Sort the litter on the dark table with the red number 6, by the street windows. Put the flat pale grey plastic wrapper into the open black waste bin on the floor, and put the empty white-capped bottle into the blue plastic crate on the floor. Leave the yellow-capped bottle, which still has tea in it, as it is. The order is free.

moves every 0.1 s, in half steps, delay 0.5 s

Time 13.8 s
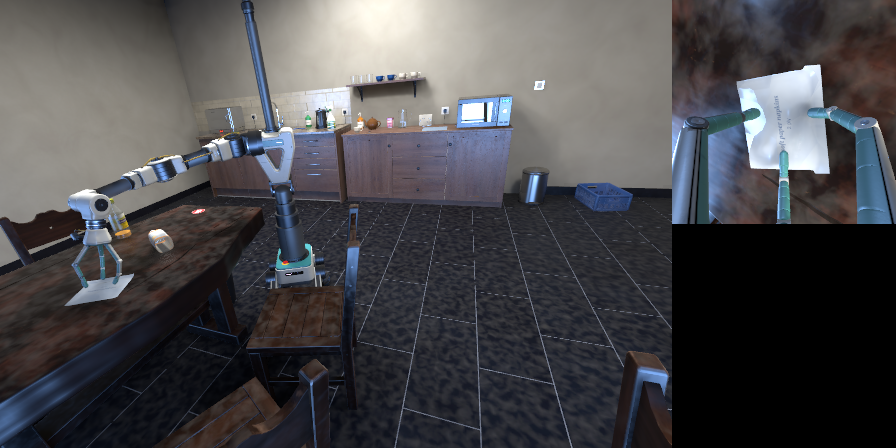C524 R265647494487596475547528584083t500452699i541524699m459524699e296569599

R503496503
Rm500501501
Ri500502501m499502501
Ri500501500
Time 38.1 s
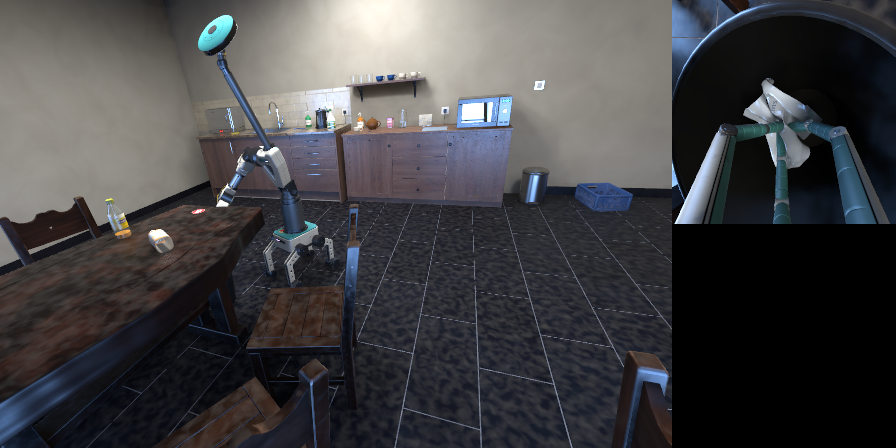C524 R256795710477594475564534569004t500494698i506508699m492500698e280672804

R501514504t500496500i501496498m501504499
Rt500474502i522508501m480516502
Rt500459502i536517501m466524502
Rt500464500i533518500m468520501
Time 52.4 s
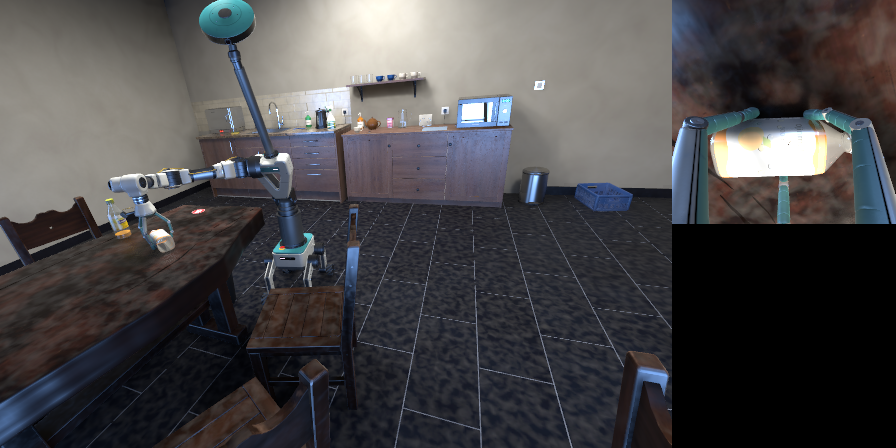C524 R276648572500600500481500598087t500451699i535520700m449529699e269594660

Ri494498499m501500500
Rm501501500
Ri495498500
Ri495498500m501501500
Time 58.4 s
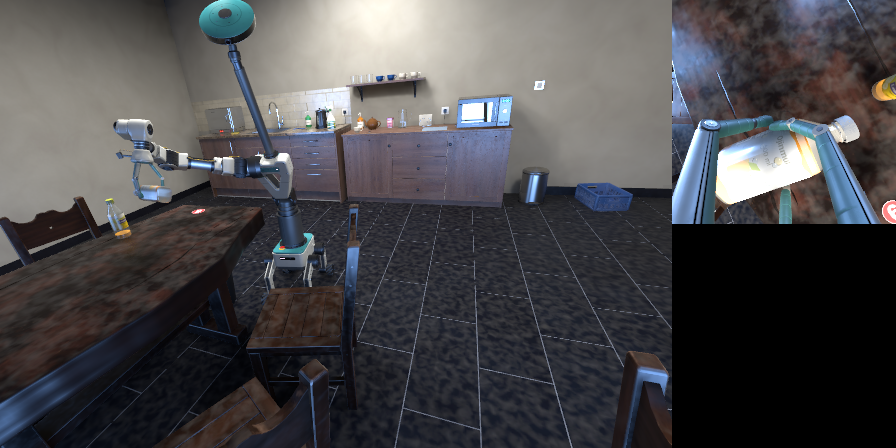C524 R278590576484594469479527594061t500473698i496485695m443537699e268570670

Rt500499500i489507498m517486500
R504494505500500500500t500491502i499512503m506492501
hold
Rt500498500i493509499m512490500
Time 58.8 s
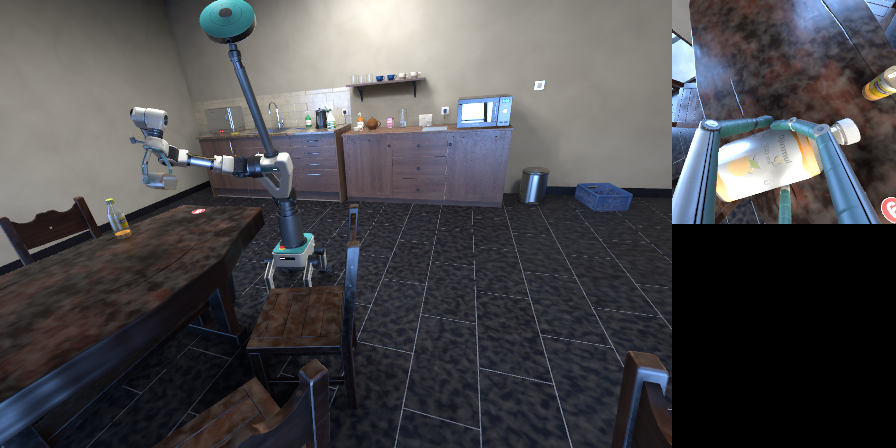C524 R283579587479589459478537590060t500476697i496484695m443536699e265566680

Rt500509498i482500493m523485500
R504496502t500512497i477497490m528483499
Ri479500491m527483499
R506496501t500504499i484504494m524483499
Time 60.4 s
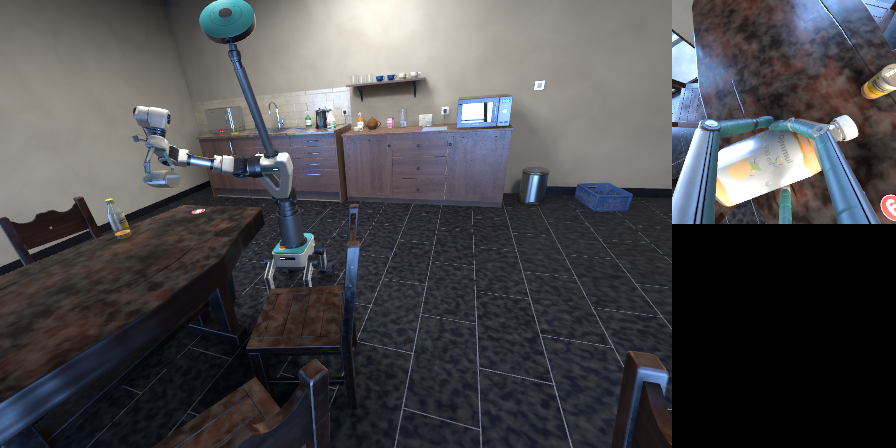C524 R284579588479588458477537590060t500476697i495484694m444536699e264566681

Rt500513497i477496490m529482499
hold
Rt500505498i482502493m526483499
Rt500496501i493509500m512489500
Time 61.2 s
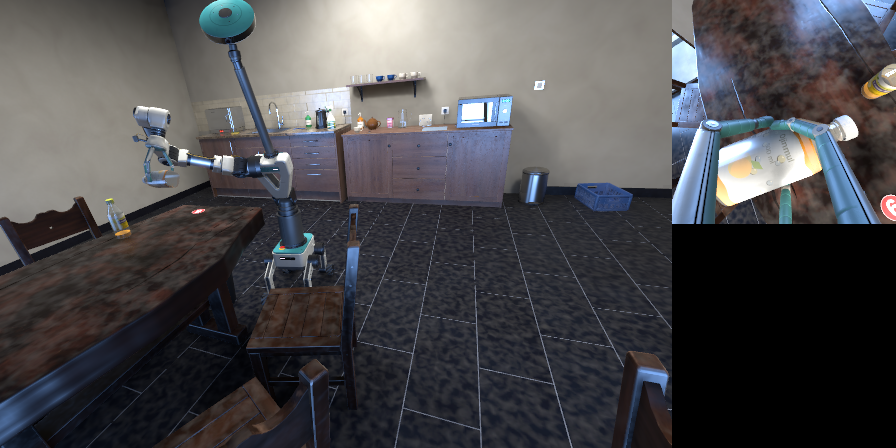C524 R284579588479588458477537590058t500476697i496484695m444536699e264566681

Rt500512497i477497490m528482499
Ri479500491
Rt500501500i488506497m519486500
Rt500492502i498512502m507492500
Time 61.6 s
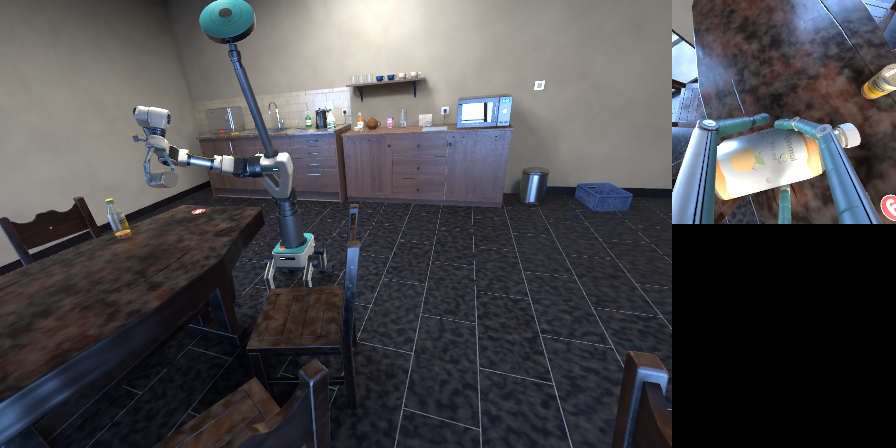C524 R284579588479588458477537590061t500469699i501490698m441536699e264566681

hold
Rt500495501i495510501m509491501
Rt500506499i485502495m519487501
Rt500513497i477497490m528482500
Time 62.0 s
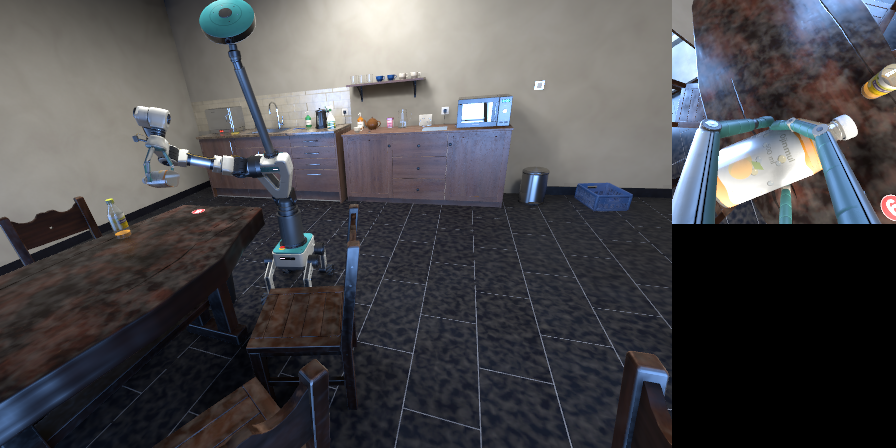C524 R284579588479588458477537590059t500476697i496484695m444536699e264566681

Rm528482499
Rt500505498i482503493m525483499
Rt500496501i493509500m512489500
Rt500492502i498512502m507492500
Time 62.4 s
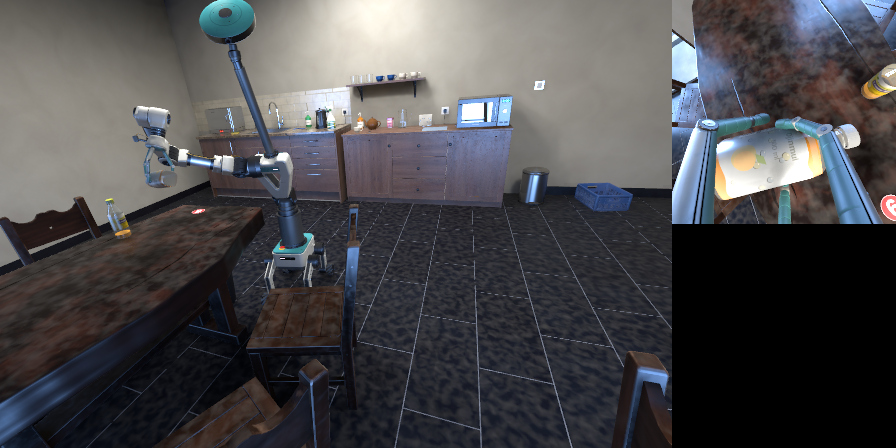C524 R284579588479588458477537590060t500469699i501490698m441536699e264566681

hold
Rt500503499i488506497m517487500
Rt500512497i478498491m527482500
Rt500512497i477497490m528482499
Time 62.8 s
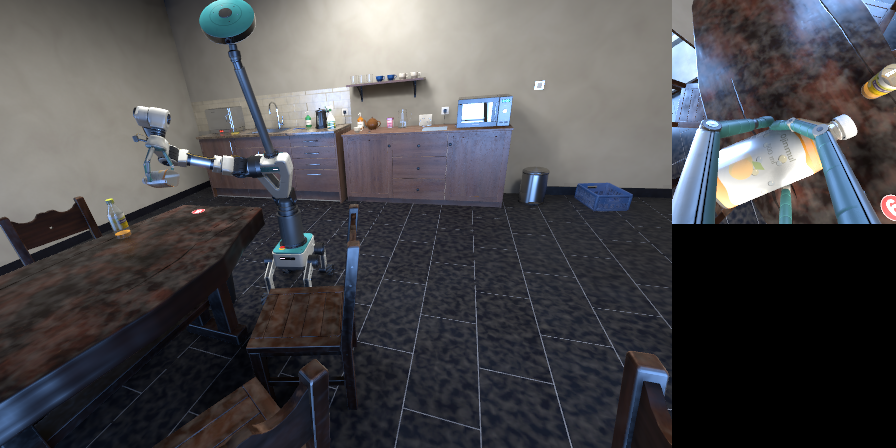C524 R284579588479588458477537590059t500476697i496484695m444536699e264566681

Ri481501492
Rt500497501i492509499m514489500
Rt500492502i498512502m507492501
hold
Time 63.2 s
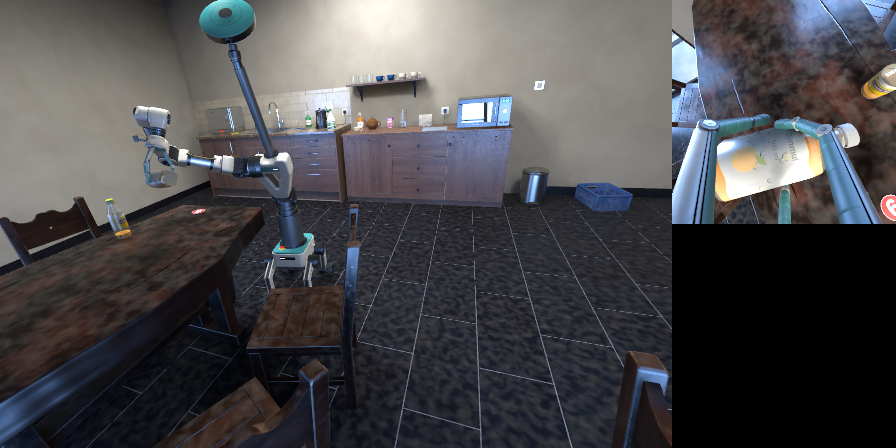C524 R284579588479588458477537590059t500473698i499489697m442535699e264566681

Rt500499500i492508499m512489500
Rt500509498i482500494m523485500
Rt500513497i477497490m528482499
hold
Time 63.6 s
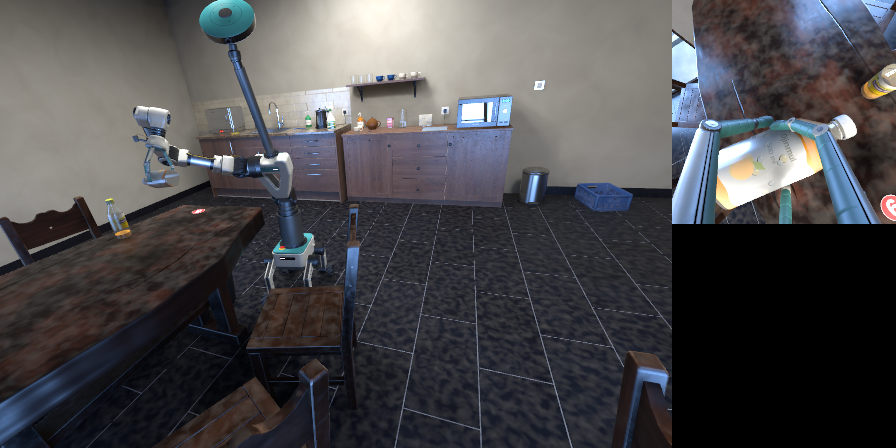C524 R284579588479588458477537590059t500474698i497485695m444536699e264566681

Rt500502499i485505495m521485499
Rt500493502i497511502m508491501 B500501501
Rt500492501i498512502m507492500 B502505506
Rt500496501i495510501m510490501 B504510513
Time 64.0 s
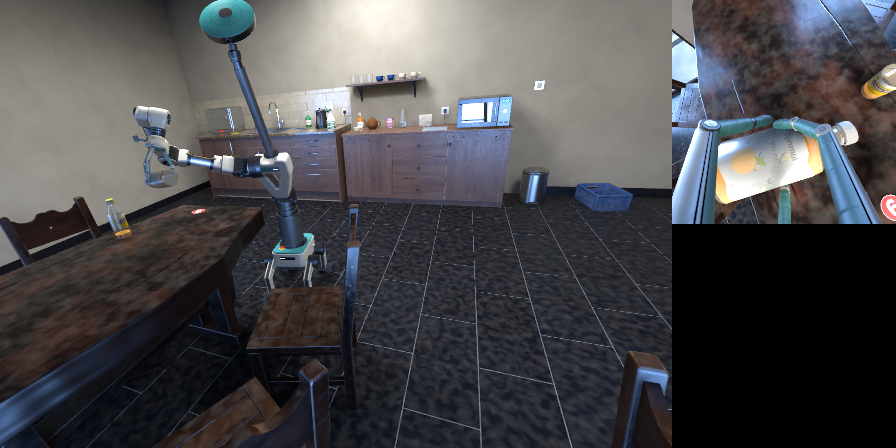C524 R284579588479588458477537590058t500475697i498486696m443535699e264566681

Rt500507498i484502494m520486500 B506516520
Rt500513497i477497490m528482499 B508522527
B510528534
Rt500503500i485504495m523484500 B511533541
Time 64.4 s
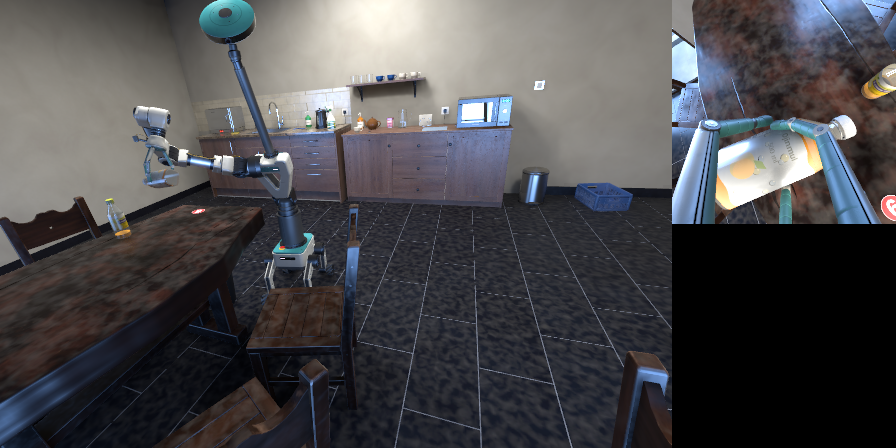C524 R285579588479588458477537590060t500472698i498486697m443536699e264566681

Rt500494502i496511502m509490501 B513537548
Rt500493502i498512503m507492501 B515542554
Rt500494501i497511502 B516547559
Rt500503499i488505496m516488500 B517551564
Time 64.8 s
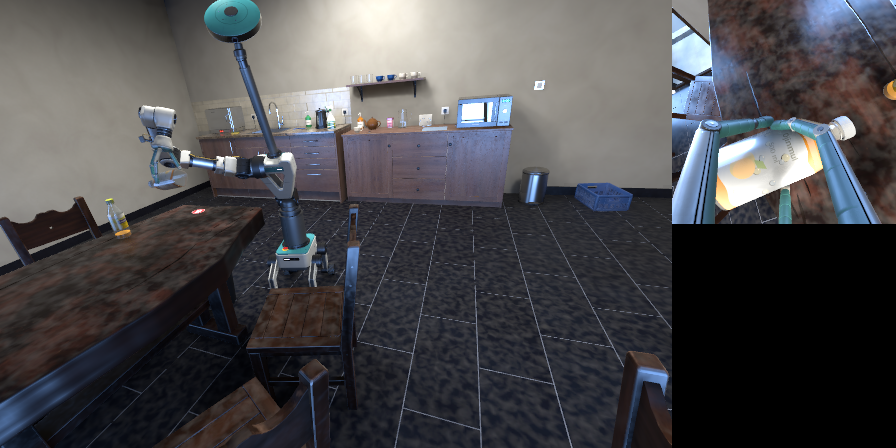C524 R301579576482588457471537588059t500476697i496484695m444536699e273565670

Rt500511497i479499491m525483499 B518555570
Rt500512497i478498490m528482499 B519559574
B519562577
Rt500498501i490507498m516487500 B520564581
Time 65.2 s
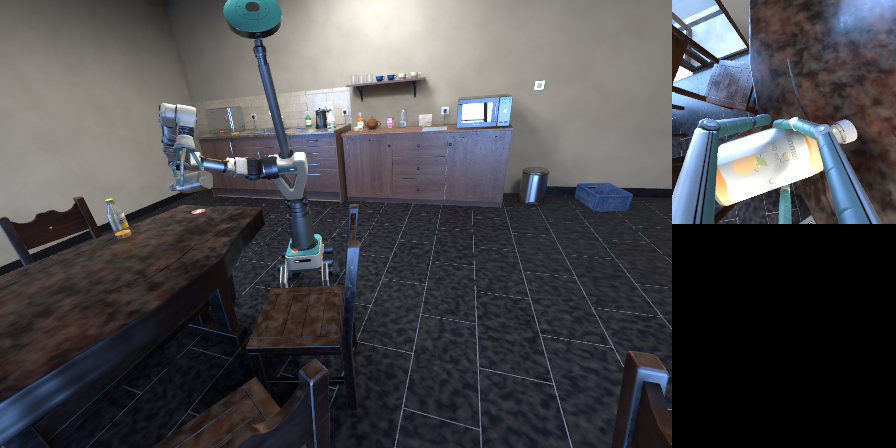C524 R340579554488588455459537583060t500470699i500489698m442536700e297565644

Rt500492502i498512502m507492500 B520566584
B521568585
Rt500498500i494509500m510490500 B521570586
Rt500508498i484501494m521485500 B521570587
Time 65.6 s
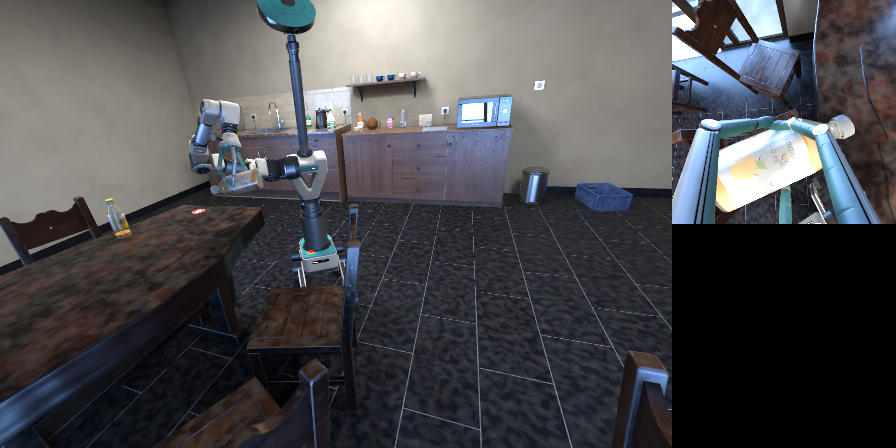C524 R400579533497588453443537573058t500476697i496484695m444536699e339565613

Rt500513497i477497490m528482499 B521570588
B521569587
Rt500503499i484504495m523484500 B521568586
Rt500494502i496511502m509490501 B521567584
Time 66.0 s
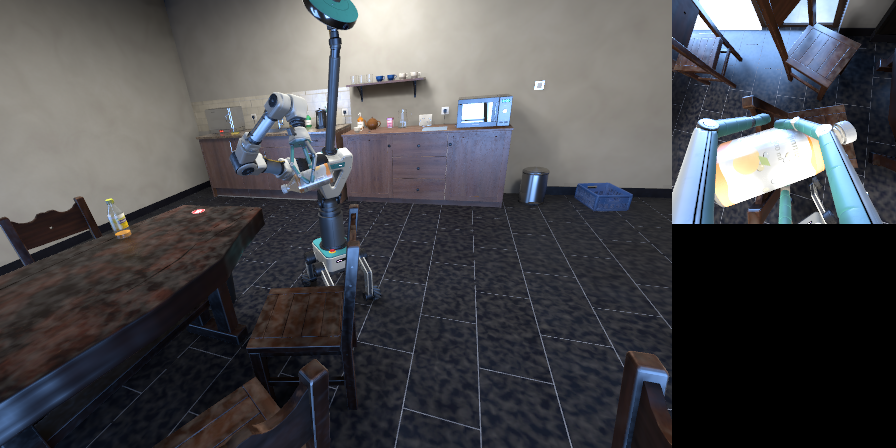C524 R476579525509588454427537557060t500469699i501490698m442536699e395565588

Rt500492502i498512502m507491501 B520565582
B519563578
Rt500503499i488505496m516488500 B519560575
Rt500511497i479498491m526484499 B518556571
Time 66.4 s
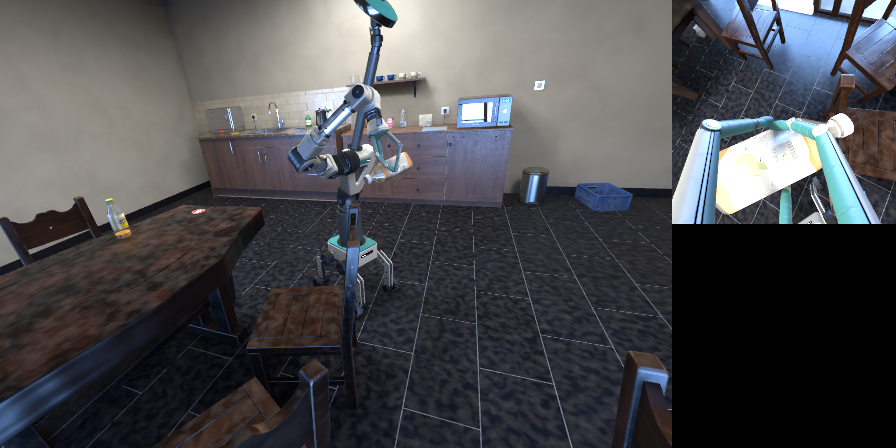C524 R554579536520588458415537537058t500476697i495484695m444537699e460565577

R498498501t500512497i477497490m528483499 B517552566
B516548561
Rt500499501i490508499m516487501 B515544556
Rt500492502i498512503m506491501 B513539550
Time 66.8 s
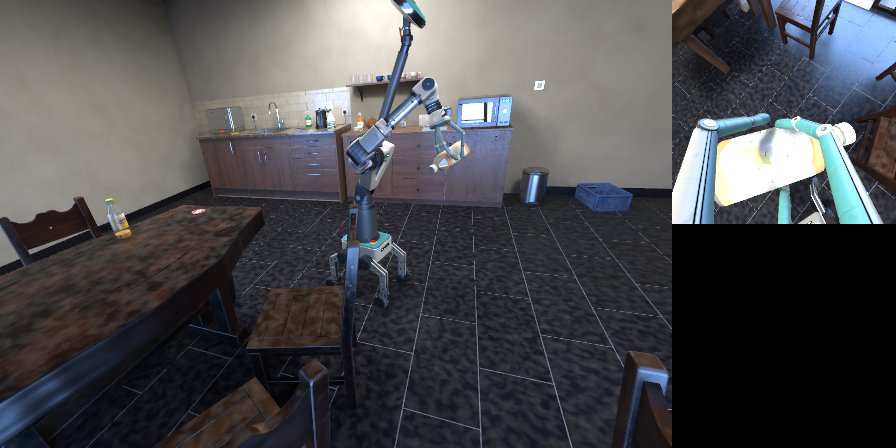C524 R621578564529588464408537516060t500469699i501491698m441535699e521565582

B511534543
Rt500501499i490507498m515488500 B510529536
Rt500511497i480499491m525484499 B508523530
Rt500512497i477498490m528482499 B507518523
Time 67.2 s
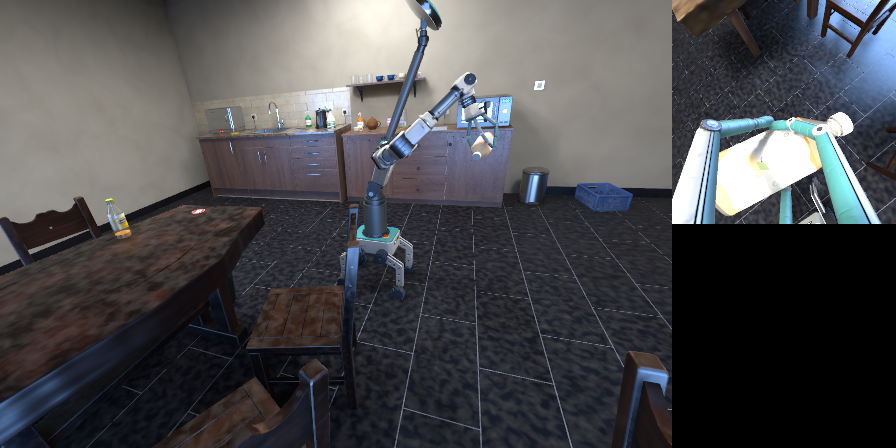C524 R669578597536588470407537498059t500476697i495484695m445537699e569566596

Ri480501492 B504512515
Rt500499500i490508498m516487500 B502506508
Rt500492502i498512502m507492500 B506501505
Rt500493502 B519499508
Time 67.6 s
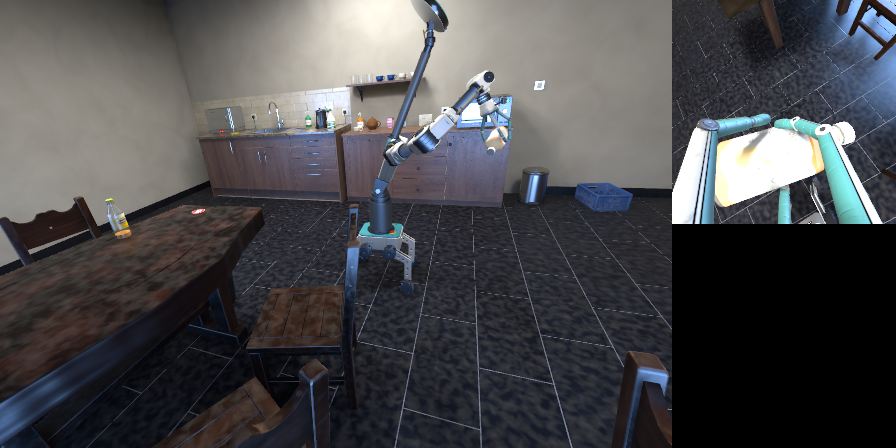C524 R696578623539588474408537487059t500472698i500488698m442535699e599566611

Rt500499501i493508500m512489501 B533498514
Rt500509498i482500493m523484500 B543498518
Rt500512496i477497490m528482499 B544499519
Rt500509497i479500491 B536499516
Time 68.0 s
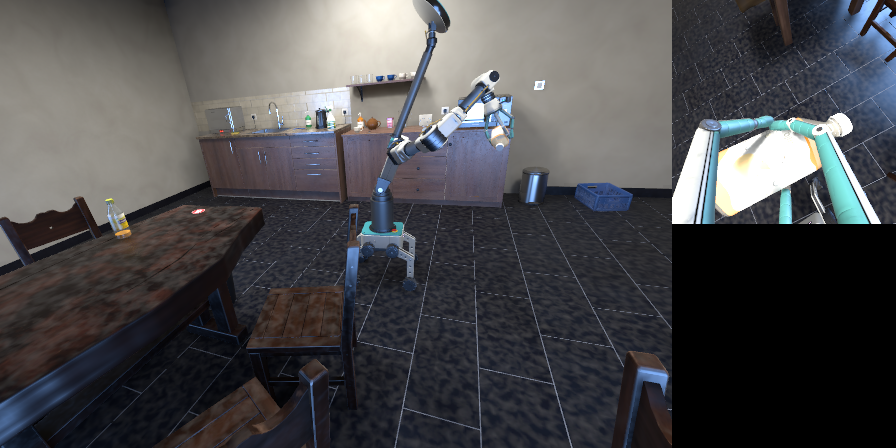C524 R704578632540588476409537483059t500475697i496485695m444536699e609566617

Rt500501500i487506496m520485500 B520499509
Rt500492503i498512503m507492501
Rt500493502 B500500500
Ri496511502m508491501 B500500500
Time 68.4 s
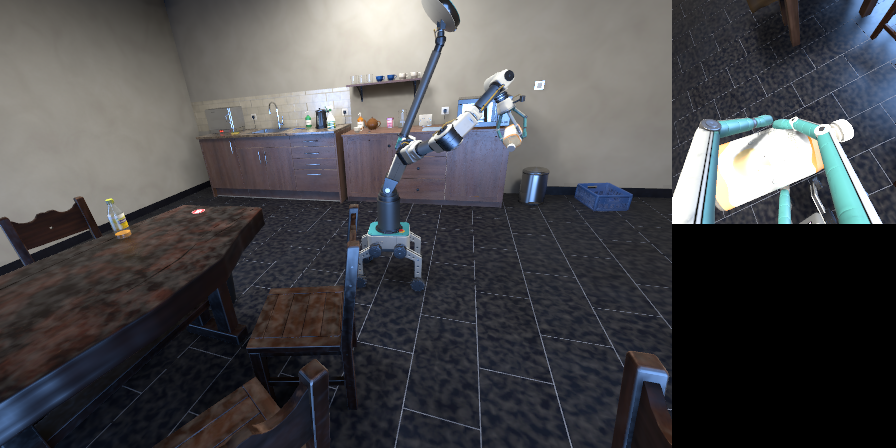C524 R724579633541588478409537479058t500476697i497486696m443535699e626566615

Rt500506498i485503494m519486500 B502500501
Rt500513497i477497489m528482499 B503500501
Rt500511497 B503500501
Rt500505499i483503494m525483499 B504500502
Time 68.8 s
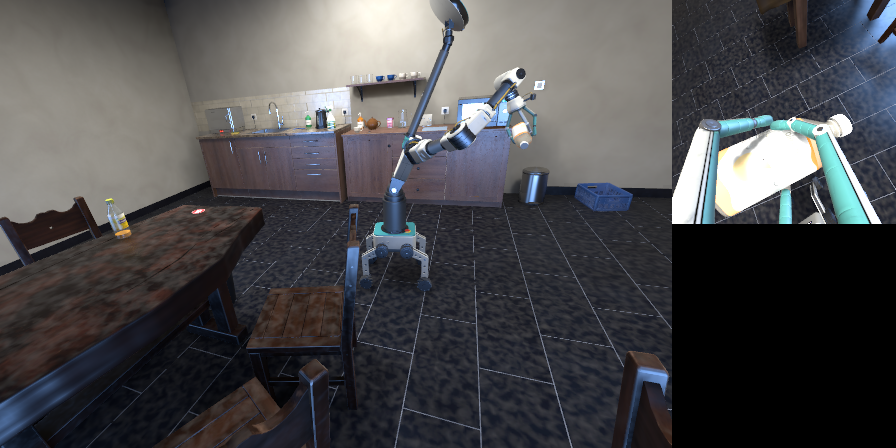C524 R733578635542588479410537477060t500472699i498487697m443537699e640566615

Rt500496501i494510500m512489500 B505499502
Rt500492502i498512503m507491501 B505499502
B505500503
Rt500501500i491507499m513489501 B506500503
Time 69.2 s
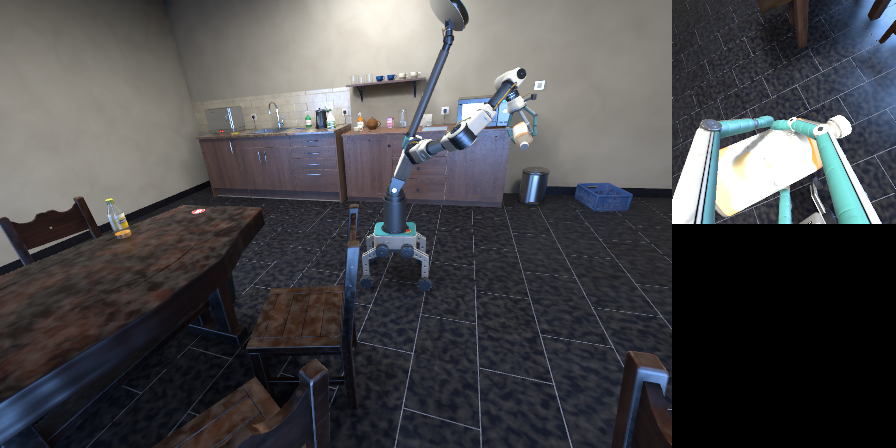C524 R735579635542588479410537477058t500476697i496485695m444536699e641566614

Rt500510498i481500492m524484500 B507500503
Rt500512497i477497490m528482499 B508500503
Ri480500491 B508500504
Rt500500499i488506497m519486500 B508499504
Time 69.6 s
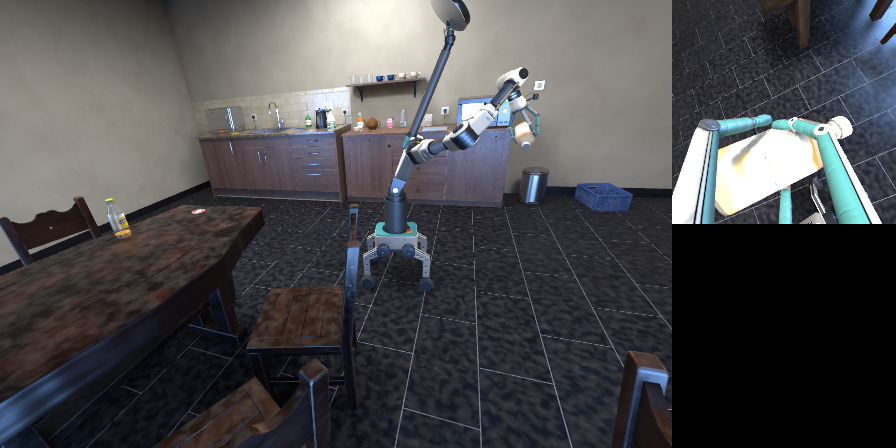C524 R737579635542588479410537476060t500470698i499488698m442536699e644566614

Rt500492502i498512502m507491500 B509499504
Rm507491500 B510499504
Rt500496501i497511501m508491500 B510500504
Rt500506498i486502495m519487500 B510500504
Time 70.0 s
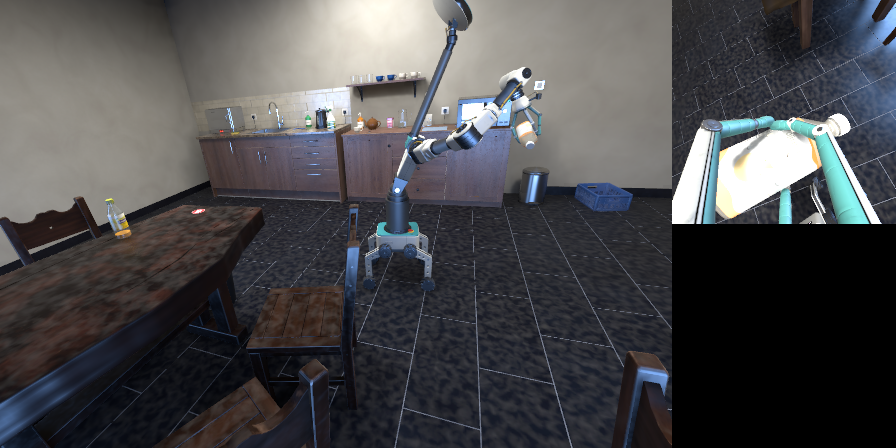C524 R741579636542588479410537476058t500477697i495484695m444536700e648566614

Rt500513496i477497490m528482499 B510500504
Rt500511497m528482499 B510499505
Rt500505499i482503493m525483499 B510499505
Rt500496502i494509501m512489501 B511499505
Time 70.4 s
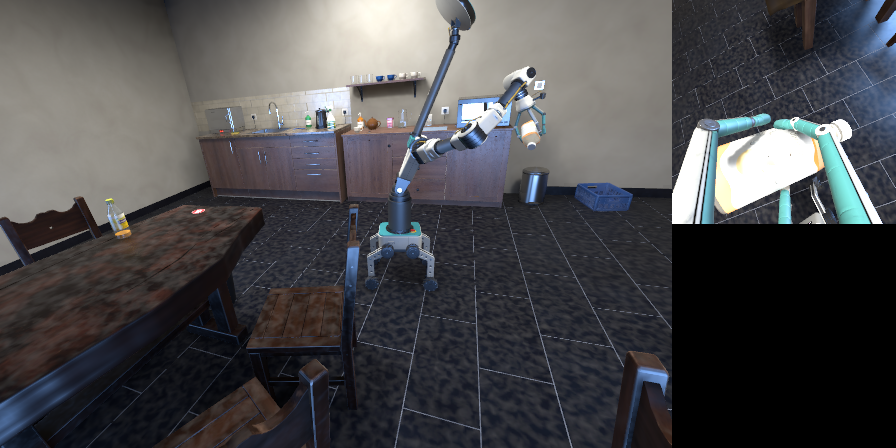C524 R746579637542588480411537475060t500469699i500490698m441536699e653566614

Rt500492503i498512503m507492501 B512500505
Rt500493502 B512500505
Rt500500499i491507498m514489501 B511500505
Rt500510497i481500492m523484500 B511499505
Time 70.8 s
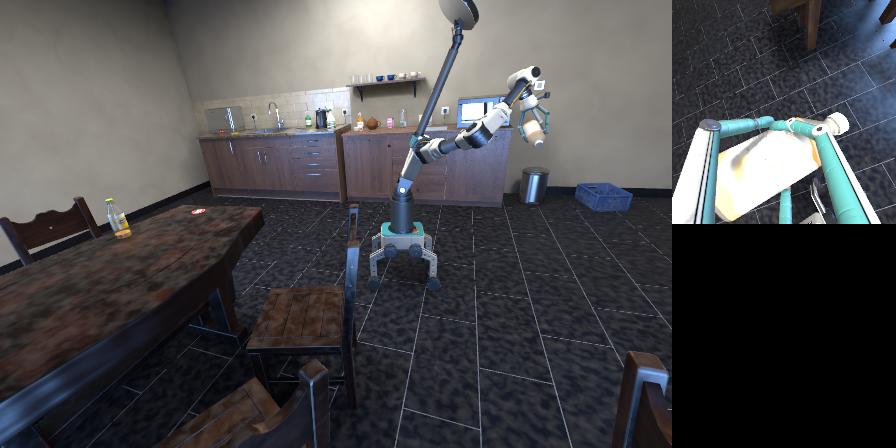C524 R752578638543588480411537473059t500476696i495484695m444536699e659566614

Rt500513497i478497490m528482499 B511499505
Rt500508498i480500491 B511499505
Rt500501500i489506497m519486500 B511500505
Rt500492502i499512502m507491500 B512500505
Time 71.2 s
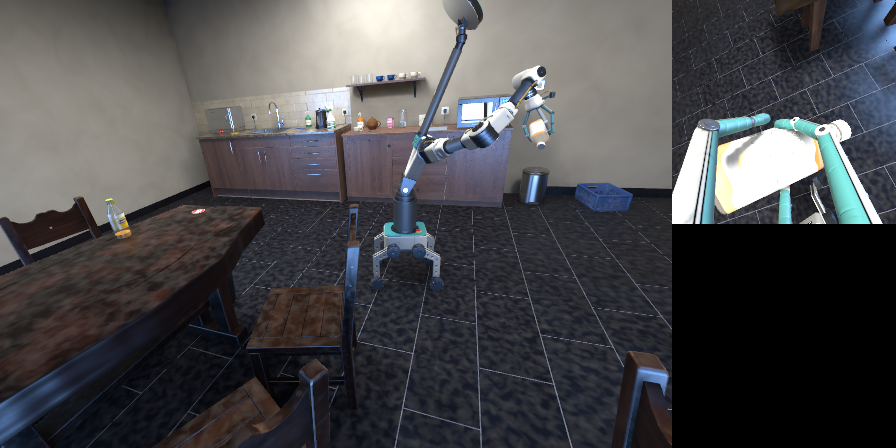C524 R758579639543588481411537472061t500469699i500490699m442536699e665566614

B512500505
Rt500495501i496511502 B511499505
Rt500506498i485502495m519487500 B510499505
Rt500513497i477497490m528482500 B510499505
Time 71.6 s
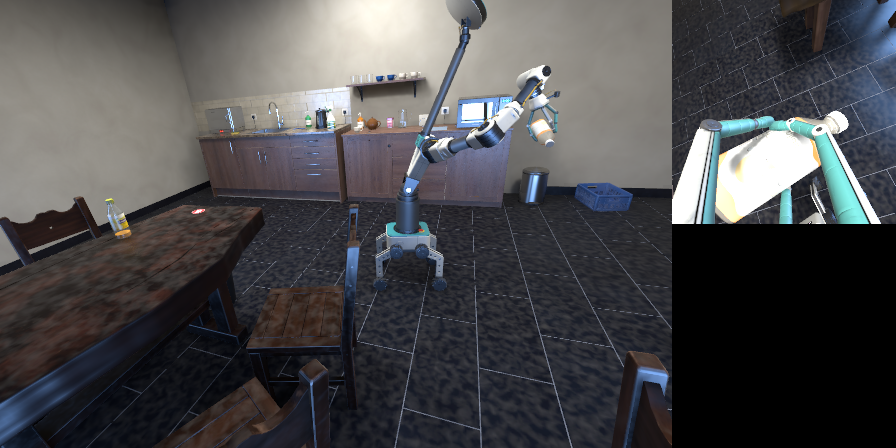C524 R764579640543588482412537471059t500476697i495484695m445537699e672566613

Rt500511497m528482499 B510500504
Rt500505499i482503494m525483500 B510500504
Rt500496501i494509500m512489500 B510500504
Rt500492502i498512502m507492500 B509499504
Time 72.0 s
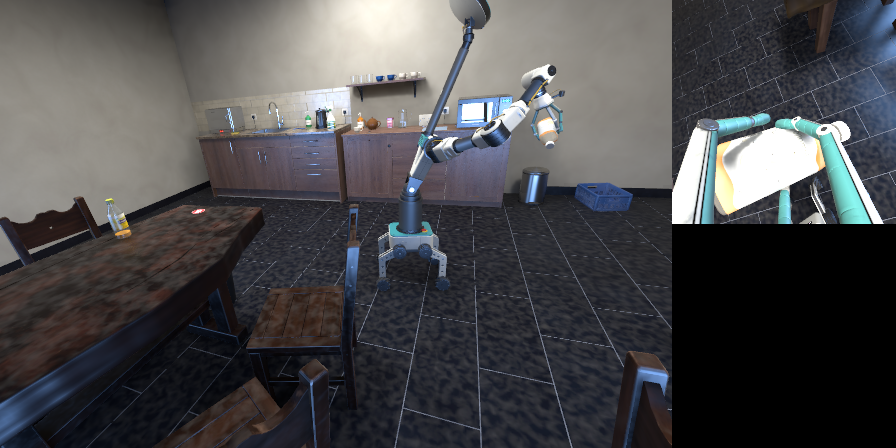C524 R771579642543588482412537469060t500469699i501491699m441535699e679566614

B509499504
Rt500501500i491507499m513489501 B508499504
Rt500510498i481500493m523484500 B508500504
Rt500512496i478497490m528482499 B507500503
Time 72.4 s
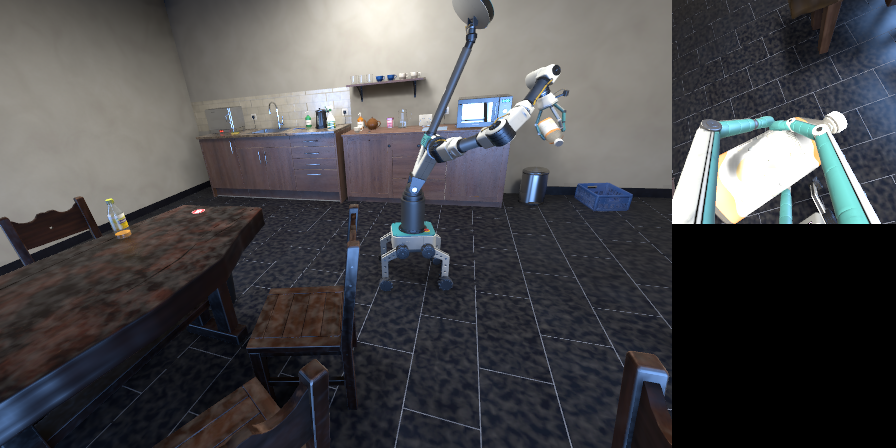C524 R776579643544588483413537468058t500476697i495484695m445537699e685566614

Rt500508497m527482499 B507500503
Rt500500501i489506497m518485500 B506500503
Rt500492503i499512503m506491501 B505500503
Rt500493502 B505499502
